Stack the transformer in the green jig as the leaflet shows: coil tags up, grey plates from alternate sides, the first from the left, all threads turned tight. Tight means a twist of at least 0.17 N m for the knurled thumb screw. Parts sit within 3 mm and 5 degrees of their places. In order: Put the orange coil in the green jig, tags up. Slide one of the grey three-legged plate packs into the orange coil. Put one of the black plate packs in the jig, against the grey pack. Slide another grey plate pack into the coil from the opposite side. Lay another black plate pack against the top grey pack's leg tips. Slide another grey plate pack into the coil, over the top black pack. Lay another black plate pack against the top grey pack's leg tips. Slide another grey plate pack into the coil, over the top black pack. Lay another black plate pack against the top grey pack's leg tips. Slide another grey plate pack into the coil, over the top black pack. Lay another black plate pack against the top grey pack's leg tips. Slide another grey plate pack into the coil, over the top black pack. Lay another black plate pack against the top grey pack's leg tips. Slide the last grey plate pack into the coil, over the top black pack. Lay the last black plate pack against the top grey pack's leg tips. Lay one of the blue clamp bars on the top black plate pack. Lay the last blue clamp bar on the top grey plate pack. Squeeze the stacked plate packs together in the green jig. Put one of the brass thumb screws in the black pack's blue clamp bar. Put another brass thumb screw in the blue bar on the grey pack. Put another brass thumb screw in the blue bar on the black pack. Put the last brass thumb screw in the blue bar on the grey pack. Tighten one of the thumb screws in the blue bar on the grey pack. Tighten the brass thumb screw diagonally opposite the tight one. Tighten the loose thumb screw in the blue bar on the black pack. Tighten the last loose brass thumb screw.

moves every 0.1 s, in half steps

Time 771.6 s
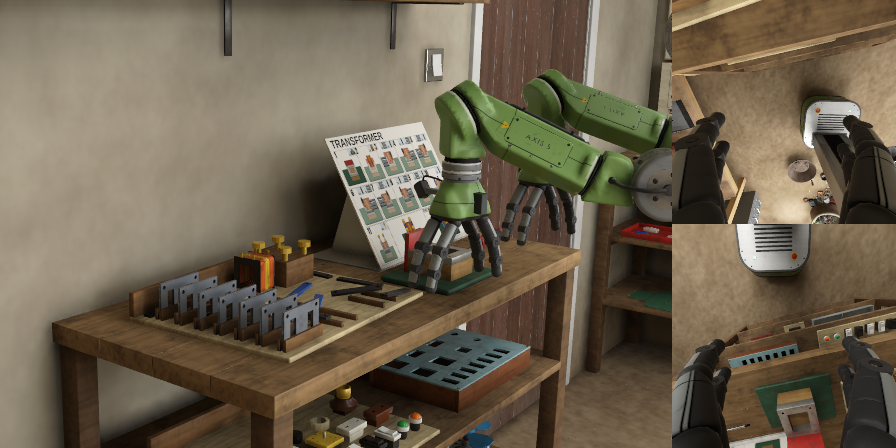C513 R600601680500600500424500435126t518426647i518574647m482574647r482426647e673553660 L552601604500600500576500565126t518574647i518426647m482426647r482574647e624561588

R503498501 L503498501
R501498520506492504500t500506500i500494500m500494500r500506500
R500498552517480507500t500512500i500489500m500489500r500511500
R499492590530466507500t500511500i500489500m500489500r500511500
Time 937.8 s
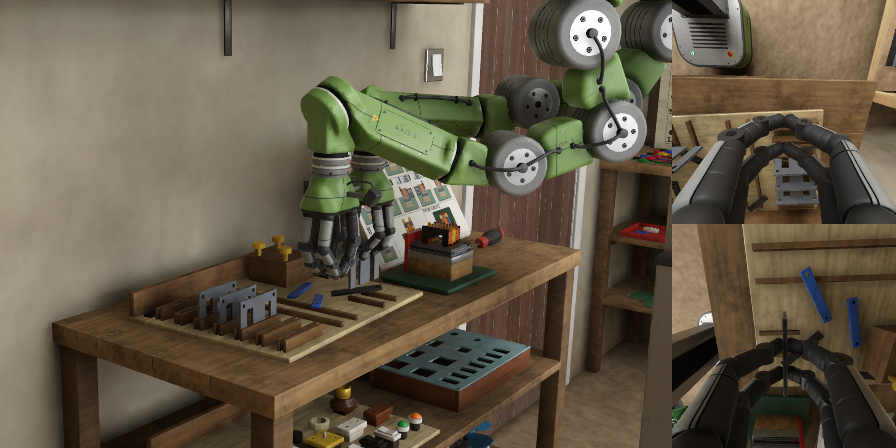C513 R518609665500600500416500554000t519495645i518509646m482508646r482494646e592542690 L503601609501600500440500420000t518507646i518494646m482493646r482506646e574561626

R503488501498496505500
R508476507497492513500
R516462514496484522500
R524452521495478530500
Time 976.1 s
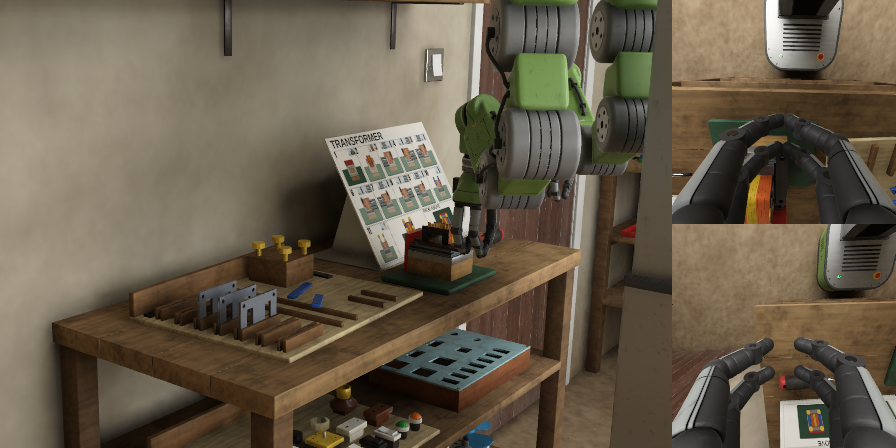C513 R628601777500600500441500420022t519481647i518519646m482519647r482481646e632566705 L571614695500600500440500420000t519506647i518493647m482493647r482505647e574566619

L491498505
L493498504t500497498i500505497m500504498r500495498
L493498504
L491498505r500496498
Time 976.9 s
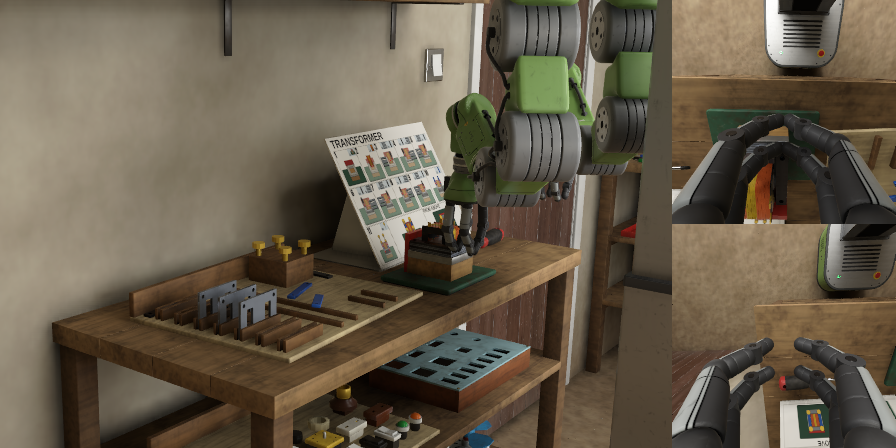C513 R628601777500600500441500420022t519481647i518519646m482519647r482481646e632566705 L568614698500600500440500420000t519506646i518493647m482492646r482505646e573566622

L496498502t500497498
Lm500504498
Lt500498498i500504498
hold
Lr500496498
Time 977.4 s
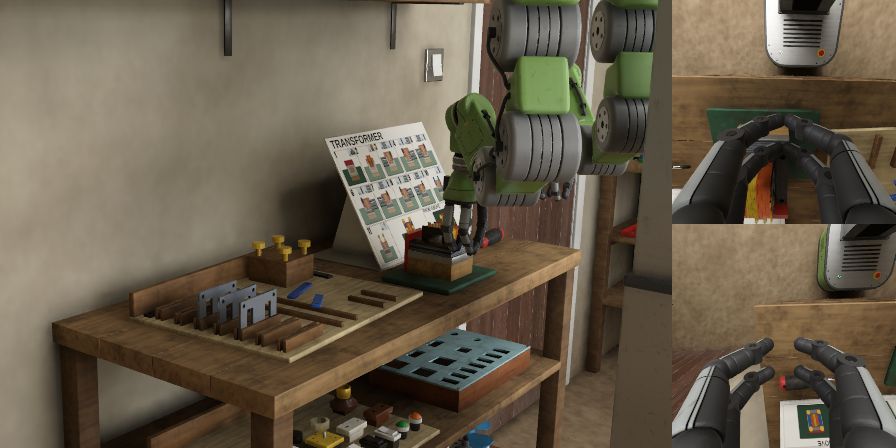C513 R628601777500600500441500420022t519481647i518519646m482519647r482481646e632566705 L568614698500600500440500420000t519506646i518494646m482493646r482505646e573566623

Lt500497499
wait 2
L502494495t500498499i500503499m500502499r500497499
L508490489t500503500i500498500m500498500r500502500
L515482481500502500500t500509500i500491500m500493500r500509500
L515476472500506500500t500511501i500489501m500491501r500511501
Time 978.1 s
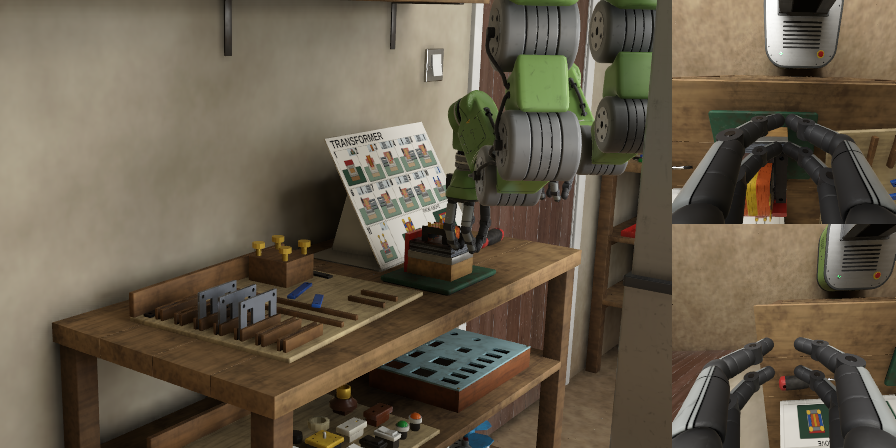C513 R628602777500600500441500420022t519481647i518519646m482519647r482481646e632566705 L569612697500600500440500420003t519510646i518491646m482490646r482508646e573565621

L500474460500510500500t500507501m500493501r500509501
L480472452500516500500i500496500
L453476448500524500500i500499500m500499500r500501500e493500465
L430482446499530498500t500499500e493506468
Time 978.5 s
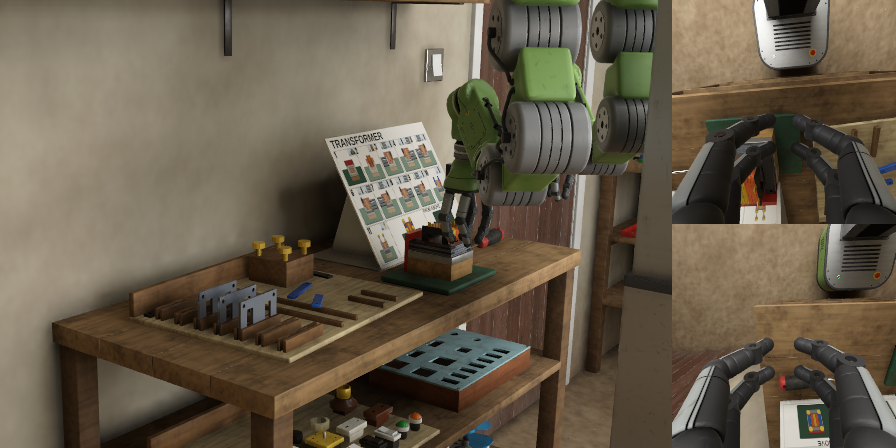C513 R628601777500600500441500420022t519481647i518519646m482519647r482481646e632566705 L565606687500600501430501428018t519517647i518483647m482484647r482516647e573564613

Re500498500 L415490445497532499500i500501500m500501500e491508473
L407492446498534501500e493502477
L406494449498534501500e494498483
L405494450499534503500t500499500i500501500r500499500e493496490
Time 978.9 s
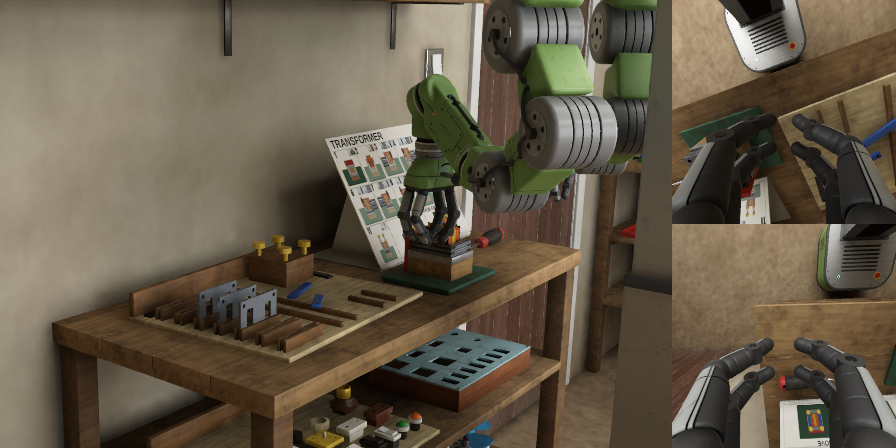C513 R628601777500600500441500420022t519481647i518519646m482519647r482481646e632566705 L545604676501600501415501448016t519516647i518484647m482484647r482516647e571565607

L405496450499534503500i500501500
L405496450499534503500
L404496453499534503500e480498508
L402498454498534501500e476492510
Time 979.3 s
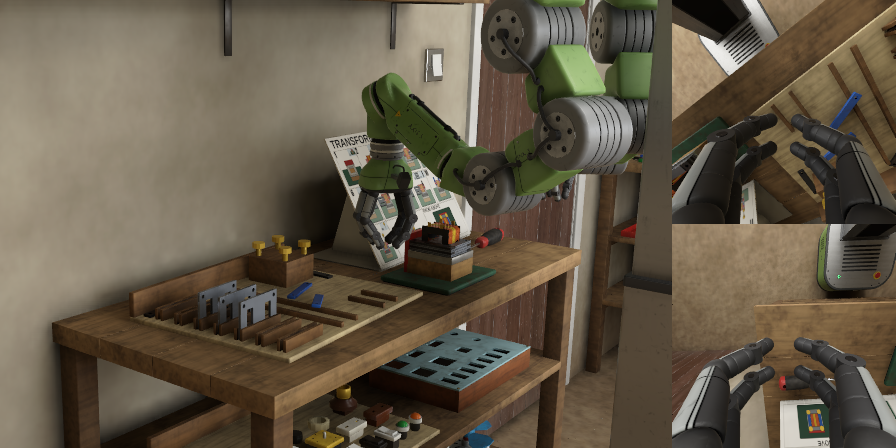C513 R628601777500600500441500420022t519481647i518519646m482519647r482481646e632566705 L524603666501600501404501472015t519515647i518485647m482484647r482515647e568565607

L402498454499534503500e471494513
L404498453501534502500e464496514
L404498453501534502500e460494514
L404498453499534503500e453492513
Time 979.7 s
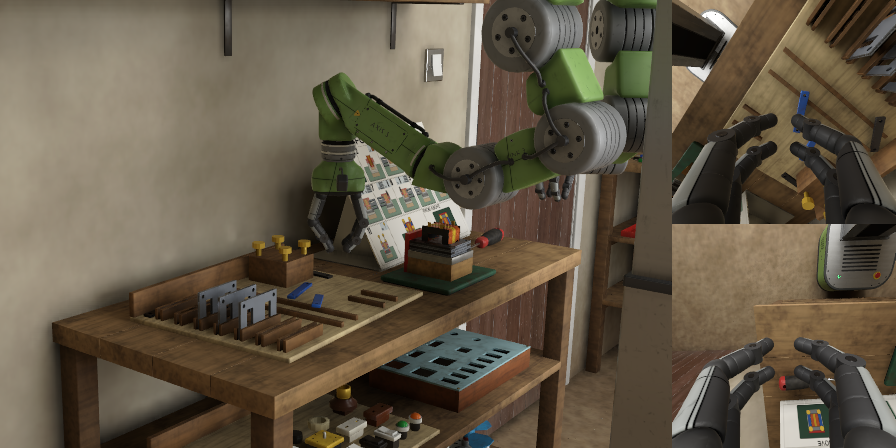C513 R628601777500600500441500420022t519481647i518519646m482519647r482481646e632566705 L503603656502600501400502497015t519515647i518485647m482485647r482515647e560563610

L404500453499534503500e448490513
L401500452499534503500e443492511
L402502454499532503500e437496510
L404504453501532502500
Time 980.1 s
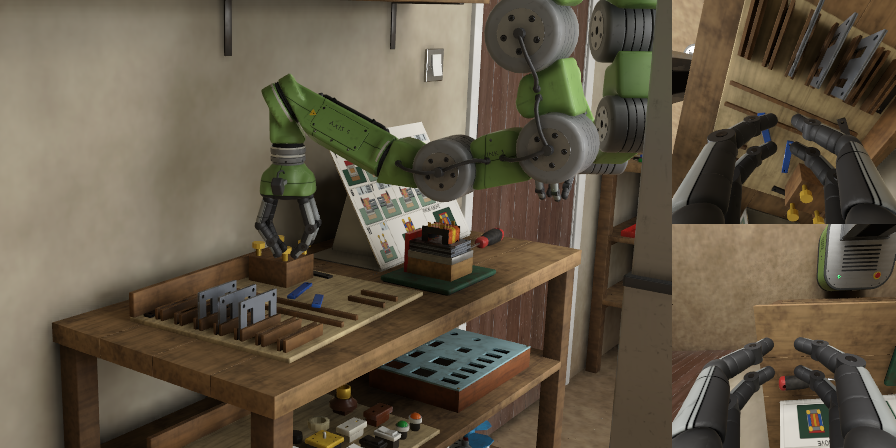C513 R628601777500600500441500420022t519481647i518519646m482519647r482481646e632566705 L482604646502600500402502522015t519515647i518485647m482485647r482515647e547561613

L404508453502534504500
L407510455500534504500
L418514459500530504500
L431518466499526503500
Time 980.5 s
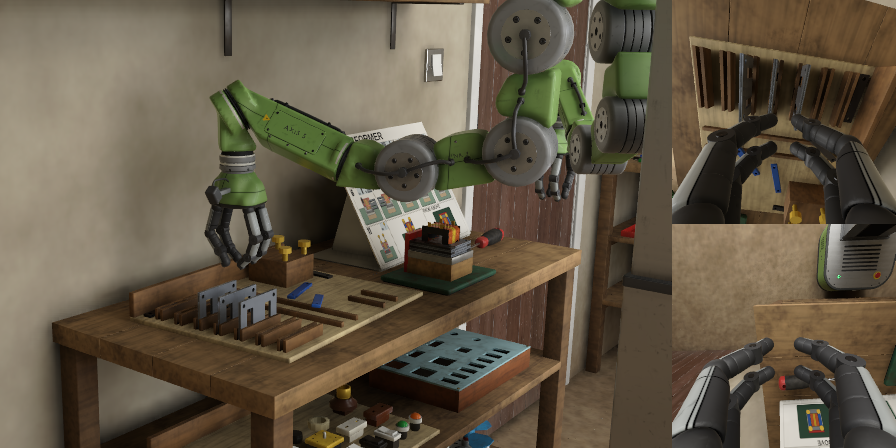C513 R628601777500600500441500420022t519481647i518519646m482519647r482481646e632566705 L462606637501600500411501545015t519515647i518485647m482485647r482515647e533562613

L453516475499518503500
L472510485502512504500
L487506493
L498500496499502503500
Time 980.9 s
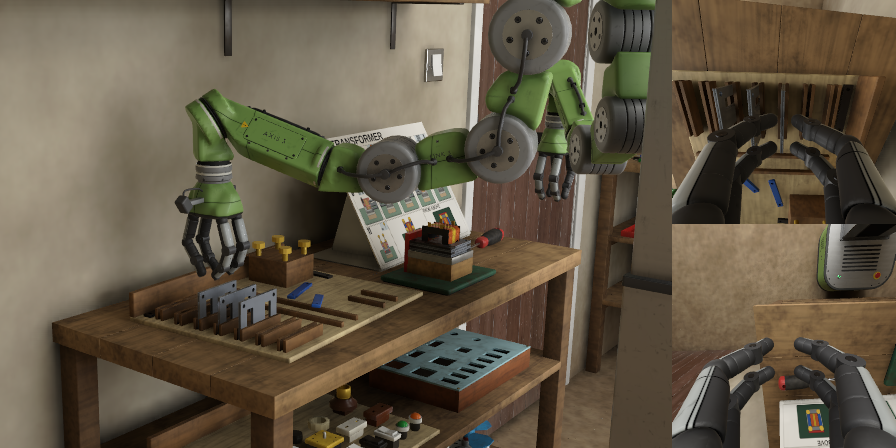C513 R628601777500600500441500420022t519481647i518519646m482519647r482481646e632566705 L455609634501600500416501554015t519515647i518485647m482485647r482515647e527562613

hold
hold
hold
hold
hold
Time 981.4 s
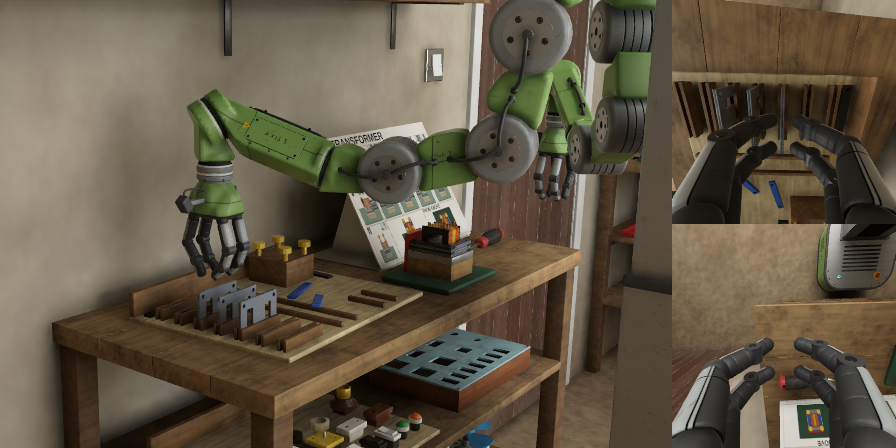C513 R628601777500600500441500420022t519481647i518519646m482519647r482481646e632566705 L455610634500600500416500554015t519515647i518485647m482485647r482515647e527562613

L502500499
hold
hold
L502498499
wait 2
L502502499
L502506499
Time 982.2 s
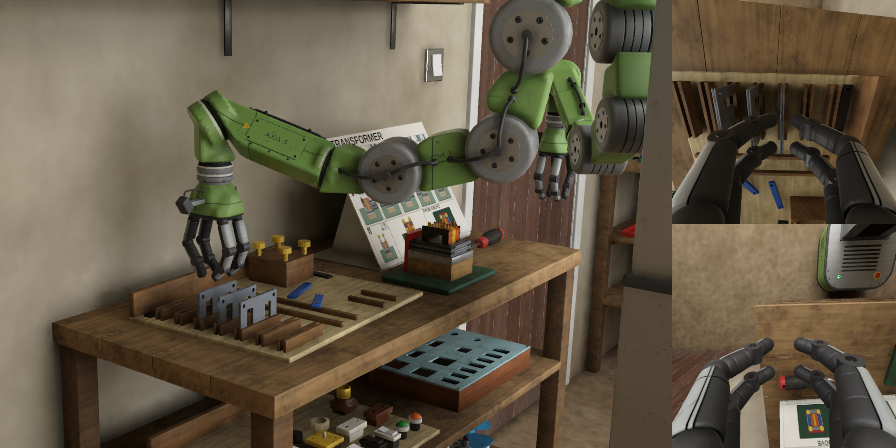C513 R628601777500600500441500420022t519481647i518519646m482519647r482481646e632566705 L455610634500600500416500554015t519515647i518485647m482485647r482515647e527563613

L504510498
L504514498
L504520498
L504522498
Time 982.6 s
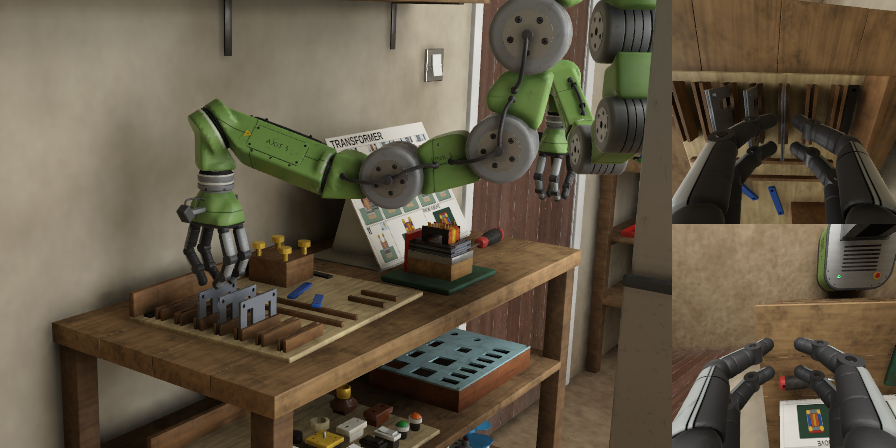C513 R628601777500600500441500420022t519481647i518519646m482519647r482481646e632566705 L455614634500600500416500554015t519515647i518485647m482485647r482515647e528564613

L501520497
L501516497
L502510499
L502508499
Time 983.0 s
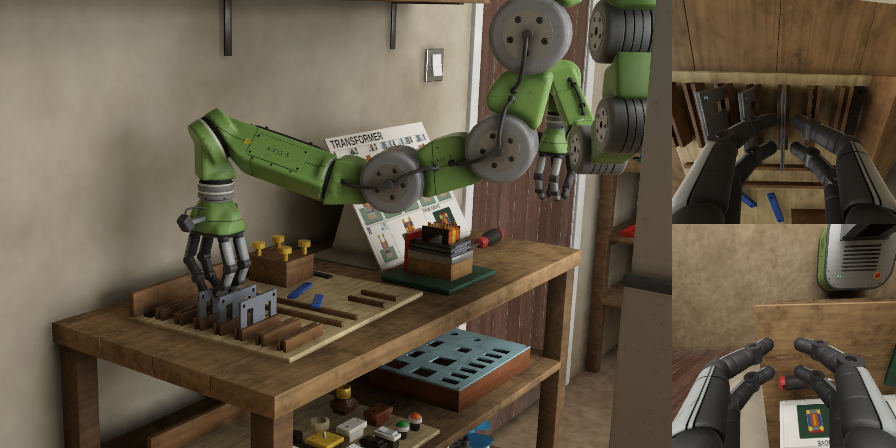C513 R628601777500600500441500420022t519481647i518519646m482519647r482481646e632566705 L455617634500600500416500554015t519515647i518485647m482485647r482515647e528566612

hold
hold
hold
Lt500495500i500505500m500505500r500495500
hold
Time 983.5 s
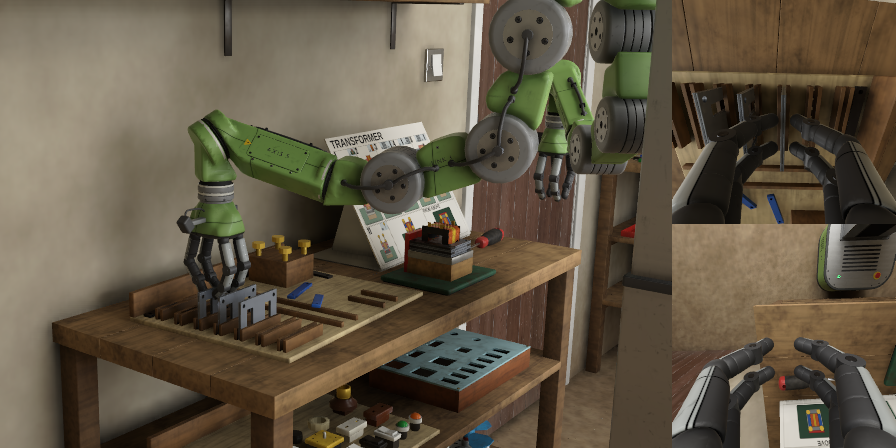C513 R628601777500600500441500420022t519481647i518519646m482519647r482481646e632566705 L455618634500600500416500554010t519513647i518487647m482487647r482513647e528566612

Lt500495500i500505500m500505500r500494500
Lt500495500i500505500m500505500r500494500
Lt500495500i500505500m500505500r500494500
Lt500499499i500502499m500501499r500498499
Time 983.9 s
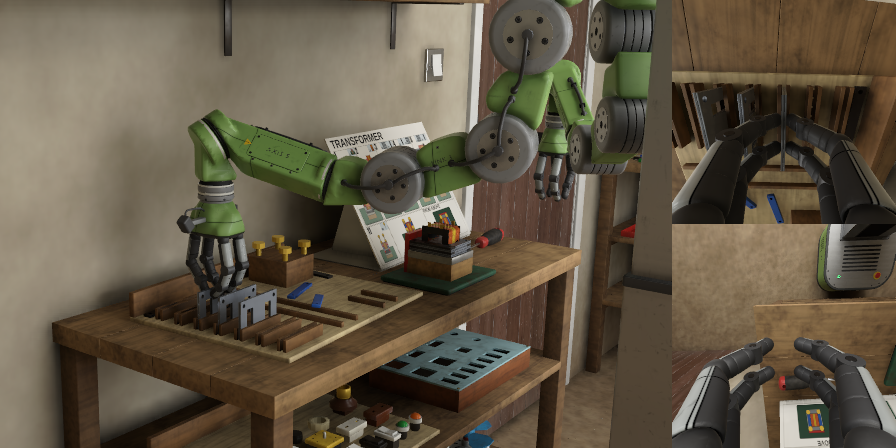C513 R628601777500600500441500420022t519481647i518519646m482519647r482481646e632566705 L455617634500600500416500554002t519508647i518490648m482490647r482508648e528566612

Lt500488493i500519490m500518490r500482490
Lt500477486i500534478m500534478r500467478
Lt500470480i500543467m500542468r500458467
Li500542468
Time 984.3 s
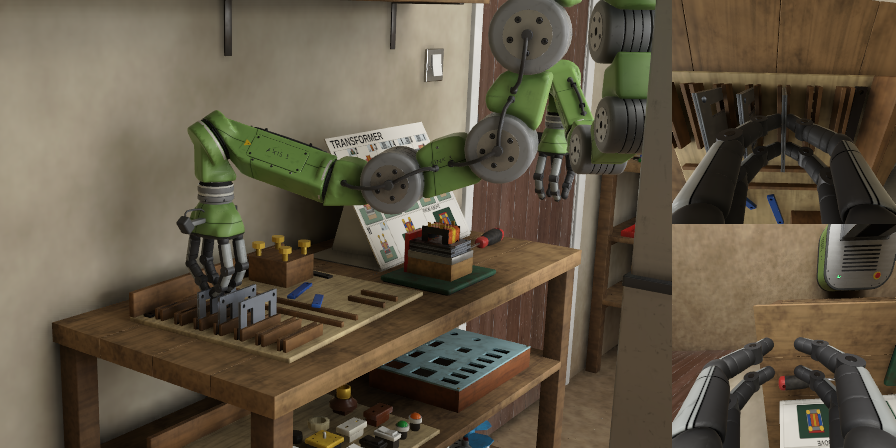C513 R628601777500600500441500420022t519481647i518519646m482519647r482481646e632566705 L455618634500600500416500554000t519507645i518492646m482493645r482507646e528566612

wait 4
L502496499
hold
hold
hold
L502490499
L502480499
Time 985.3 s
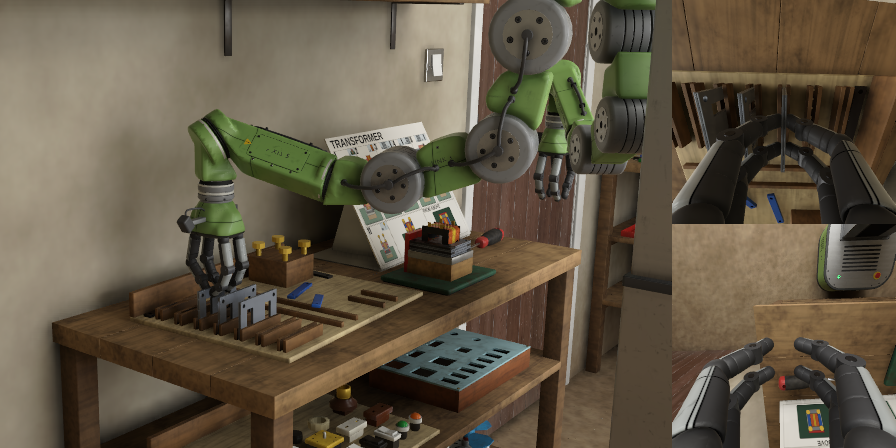C513 R628601777500600500441500420022t519481647i518519646m482519647r482481646e632566705 L455617634500600500416500554000t519507645i518492646m482493645r482507646e528566612

L504468498502498499500
L505454502501496497500
L508444512502494490500
L516442528504488482500
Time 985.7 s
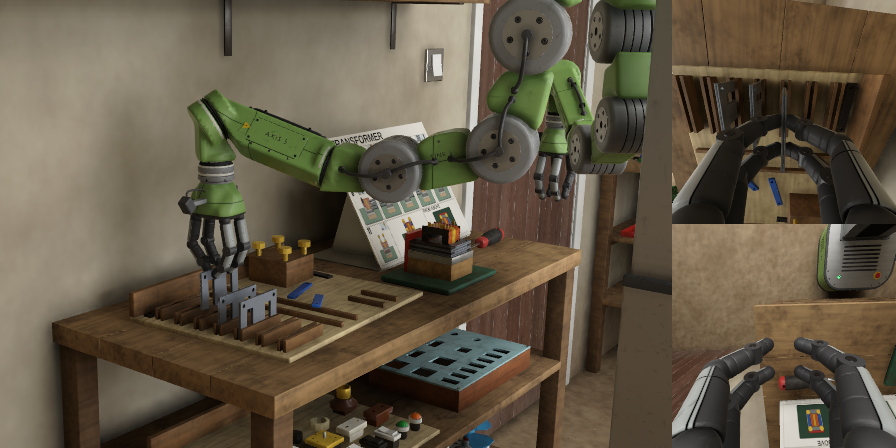C513 R628601777500600500441500420022t519481647i518519646m482519647r482481646e632566705 L456608635503600501414502552000t519507645i518492646m482493645r482507646e527560613

L528450546506480472500
L539460563506474463500
L552476575507470456500
L562488581508468455500
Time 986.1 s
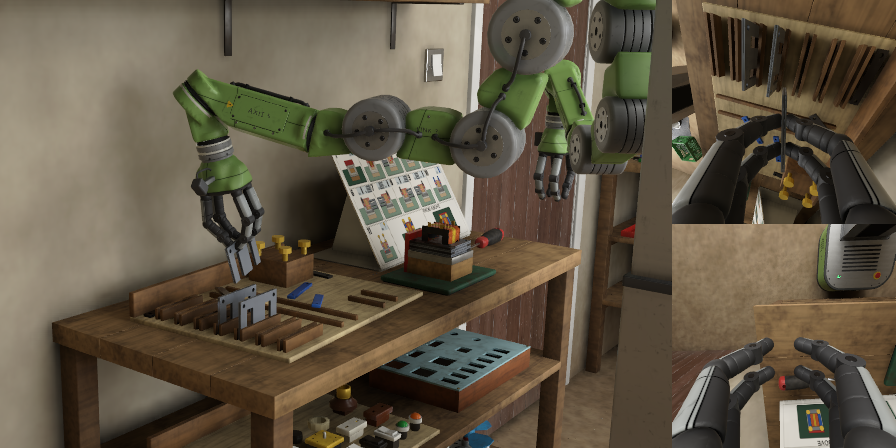C513 R628601777500600500441500420022t519481647i518519646m482519647r482481646e632566705 L463600646524597507410519539000t519506645i518492646m482493645r482507646e520545618

L568496580508466453500e478468523
L574500574509466452500e487492518
L583504565509466452500e502510508
L590504557509466452500e518524500
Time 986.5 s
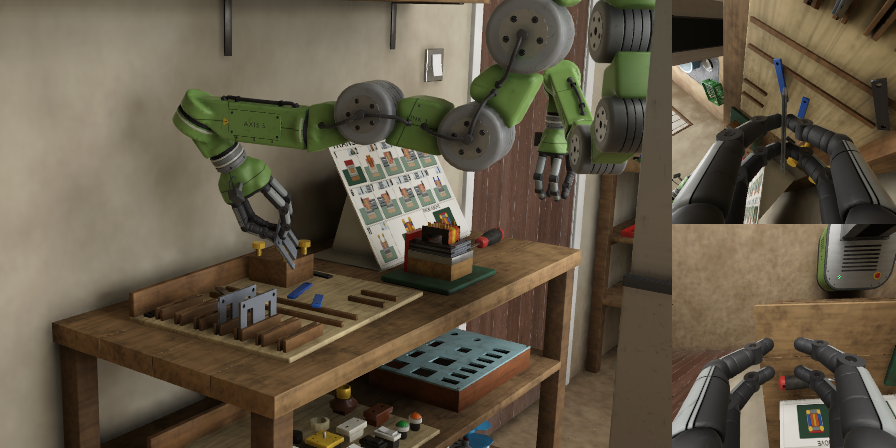C513 R628601777500600500441500420022t519481647i518519646m482519647r482481646e632566705 L482600666554581524416552516000t519506645i518492646m482493645r482507646e519542621

L596506547510466454500e534538492
L600506541509466452500e547548483
L605508534511466452500e558558477
L605508529511466452500e571558472
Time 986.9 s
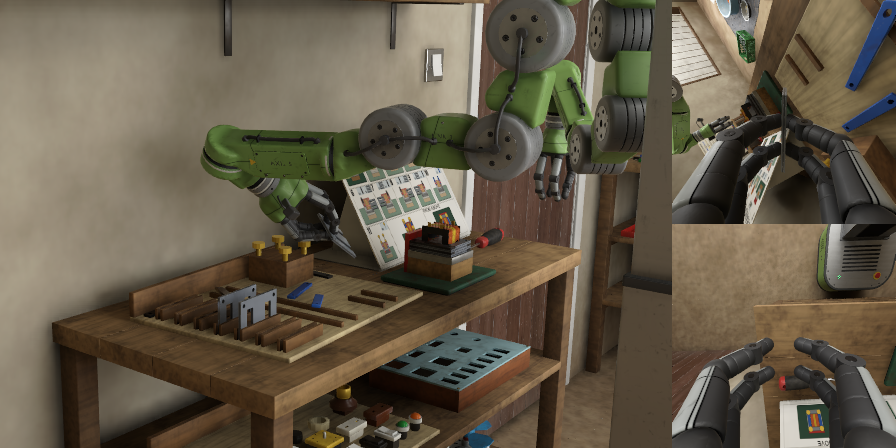C513 R628601777500600500441500420022t519481647i518519646m482519647r482481646e632566705 L500600675568560542433574502000t519506645i518492646m482493645r482507646e530552618

L607512528509466452500e578552471
L607516528509468452500
L604526532510466450500
L594532535511466452500
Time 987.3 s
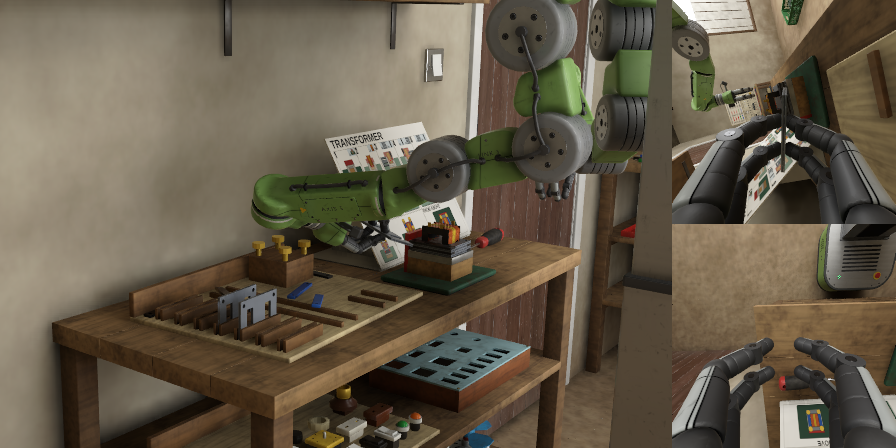C513 R628601777500600500441500420022t519481647i518519646m482519647r482481646e632566705 L526604684570529566467594494000t519506645i518492646m482493645r482507646e549563611

L581536535509470457500
L566536532509474464500
L546530524507482474500
L528522515503488483500
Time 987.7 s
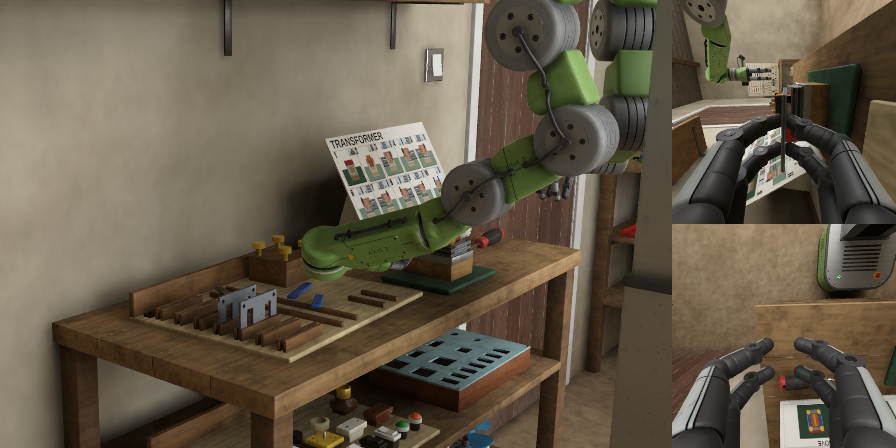C513 R628601777500600500441500420022t519481647i518519646m482519647r482481646e632566705 L540610692561508579494600496000t519506645i518492646m482493645r482507646e560570607

L513512507
L504504498501496497500
L501500497
hold
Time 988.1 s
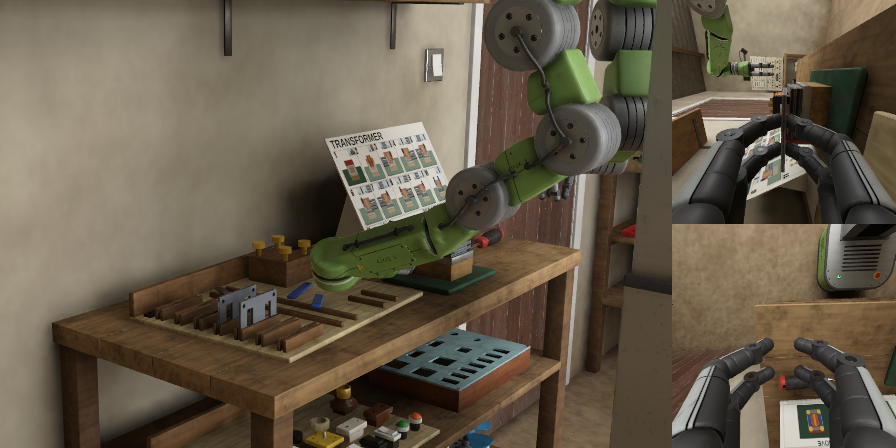C513 R628601777500600500441500420022t519481647i518519646m482519647r482481646e632566705 L542612693559505581498600496000t519506645i518492646m482493645r482507646e562571607

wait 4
L500500496
hold
hold
hold
L502498499
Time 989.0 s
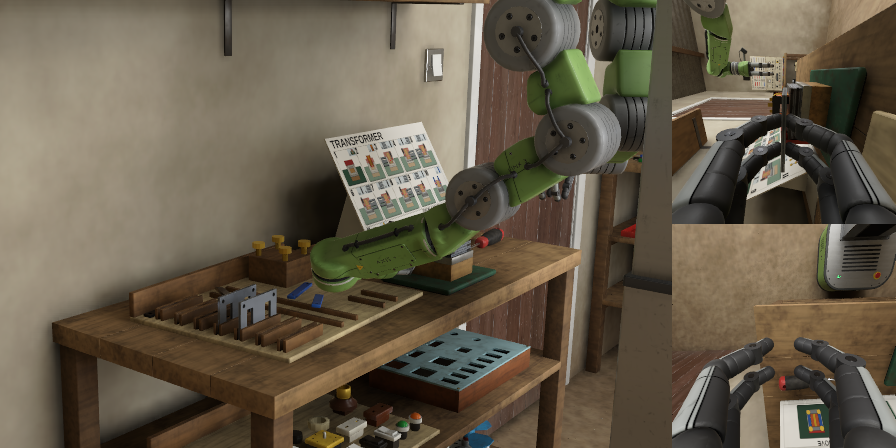C513 R628601777500600500441500420022t519481647i518519646m482519647r482481646e632566705 L542612693559505581498600496000t519506645i518492646m482493645r482507646e562571607

L503500501502502499500
L505500504
L505500506
L505502506501500502500
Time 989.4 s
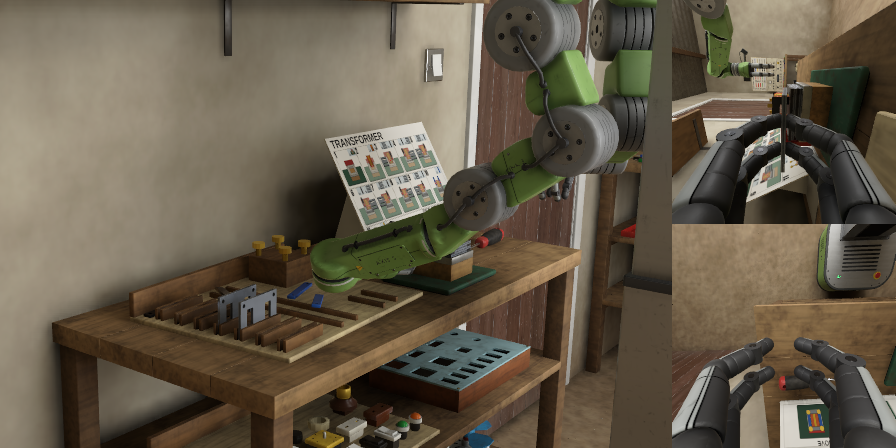C513 R628601777500600500441500420022t519481647i518519646m482519647r482481646e632566705 L542613694560504580498600496000t519506645i518492646m482493645r482507646e561571608

L506502508
L506500508
L505500506
L505500506
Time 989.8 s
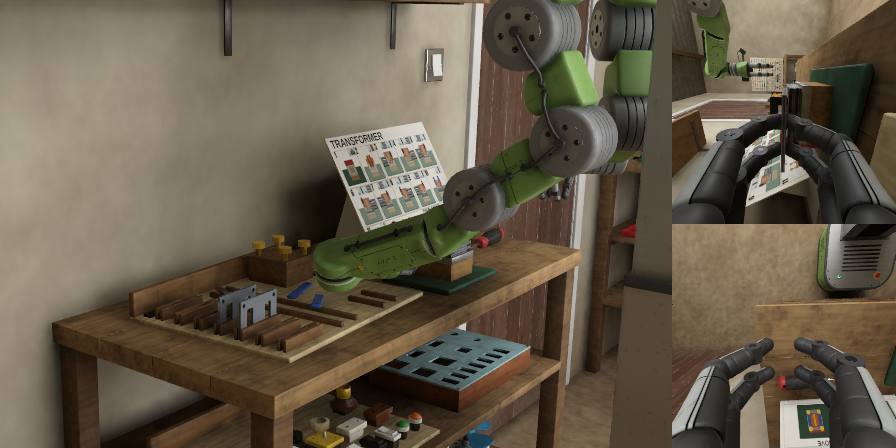C513 R628601777500600500441500420022t519481647i518519646m482519647r482481646e632566705 L543613696559505580497600496000t519506645i518492646m482493645r482507646e561572608

L506498508
L506498508
L505498506
L507498505
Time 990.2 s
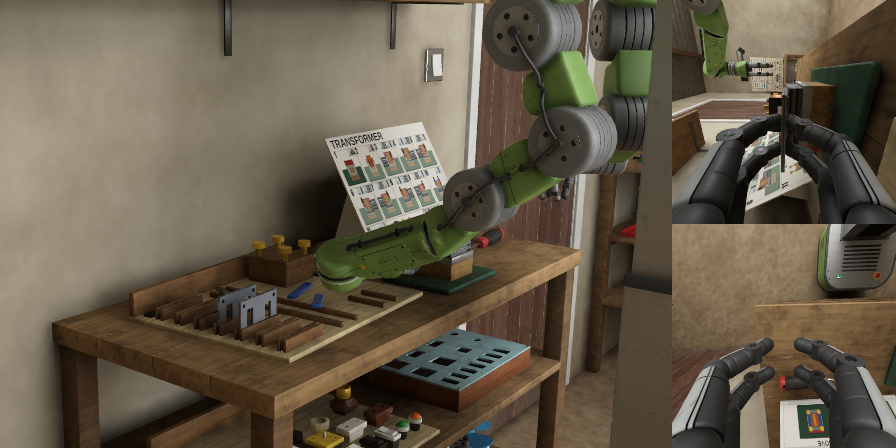C513 R628601777500600500441500420022t519481647i518519646m482519647r482481646e632566705 L545613698559505580497600496000t519506645i518492646m482493645r482507646e561572609

L508498507
L506498508
L505498506
L507498505
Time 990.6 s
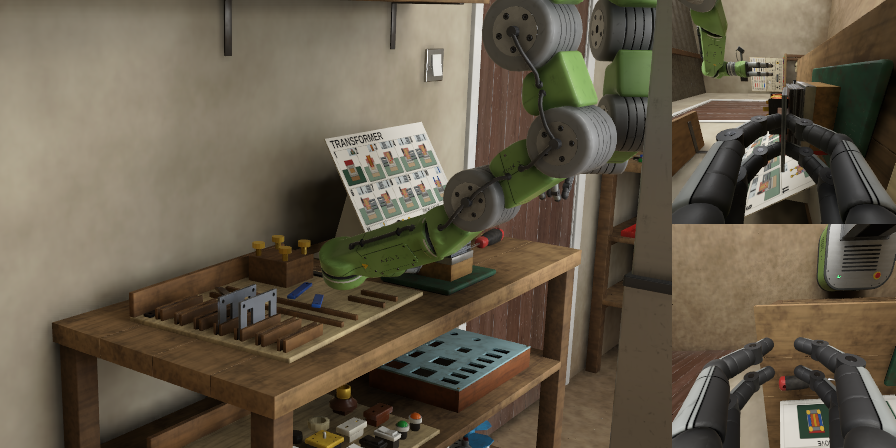C513 R628601777500600500441500420022t519481647i518519646m482519647r482481646e632566705 L546613700559505580497600496000t519506645i518492646m482493645r482507646e562572609

L508498507i500542467m500540470
L508500507
L507500505
L507500505
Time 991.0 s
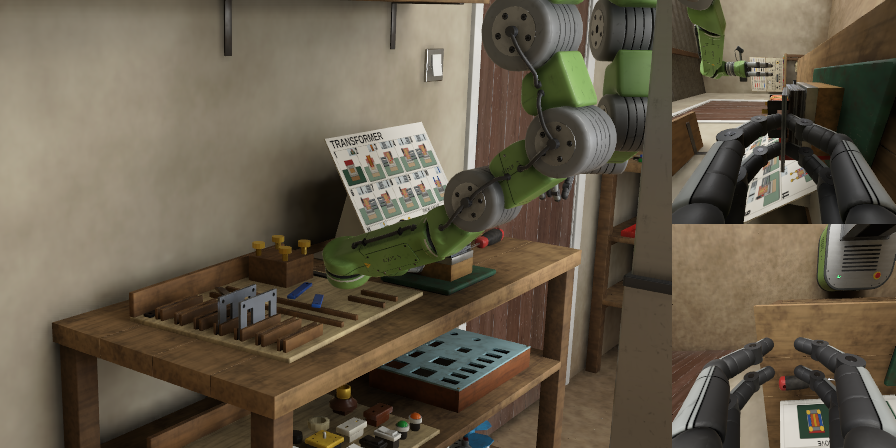C513 R628601777500600500441500420022t519481647i518519646m482519647r482481646e632566705 L548614702559505580497600496000t519506645i518492646m482492645r482507646e562572609

L507502505
L505502506502502499500
L505502506
L504502503
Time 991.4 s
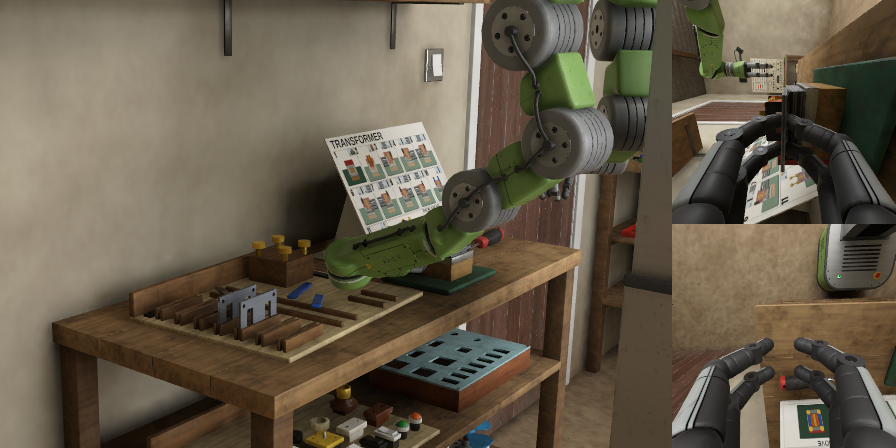C513 R628601777500600500441500420022t519481647i518519646m482519647r482481646e632566705 L549614704560504580497600497000t519506645i518492646m482493645r482507646e561573610

L503504501
L502502499
hold
hold
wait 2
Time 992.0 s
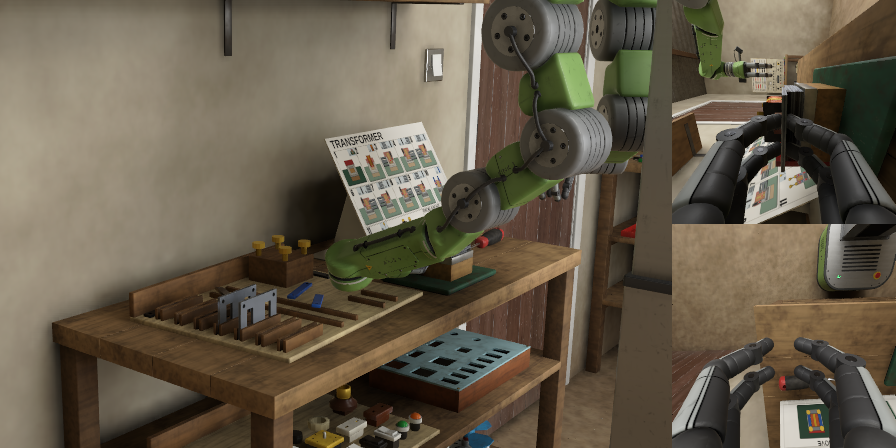C513 R628601777500600500441500420022t519481647i518519646m482519647r482481646e632566705 L549615704560504580498600497000t519506645i518492646m482493645r482507646e561573611

Lt500482490i500528483m500527485r500473484
Lt500497499i500506498m500505498r500495498
Lt500501500i500499500m500499500r500501500
Lt500501500i500499500m500499500
Lt500501499i500499499m500499499r500501499
